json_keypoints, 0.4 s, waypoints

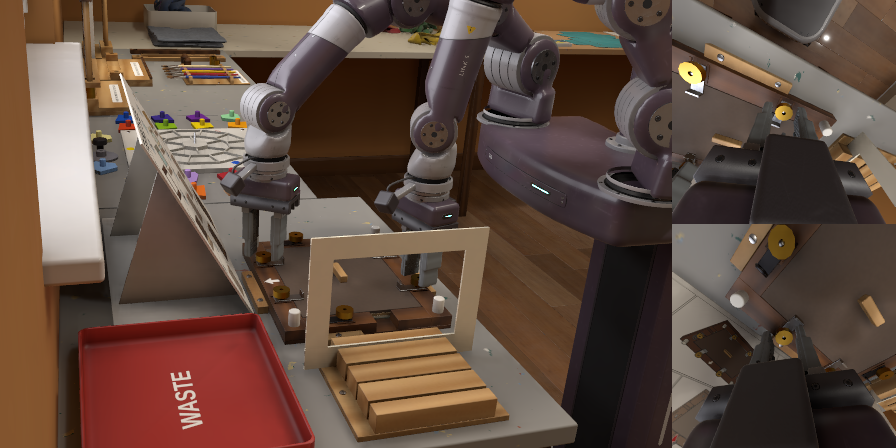R 549 -49 48, -1 0 -100, -82 57 1, 33. L 337 70 48, -1 0 -100, -27 96 0, 33. Base. Camera 804 1054 549, -30 -88 -37, -95 29 6
{"right": {"points": [550.0, -49.6, 168.1, 571.1, -64.4, 47.9, 527.3, -34.2, 48.2]}, "left": {"points": [338.7, 70.2, 168.3, 330.0, 95.8, 48.4, 344.5, 44.7, 48.2]}, "base": [0.0, 0.0, 0.000]}

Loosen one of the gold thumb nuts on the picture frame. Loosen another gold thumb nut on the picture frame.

{"right": {"points": [549.6, -49.5, 166.4, 562.8, -72.0, 46.3, 535.3, -26.6, 46.6]}, "left": {"points": [337.6, 69.5, 167.1, 341.0, 95.8, 47.1, 333.0, 43.3, 47.1]}, "base": [-0.1, 0.0, 0.000]}
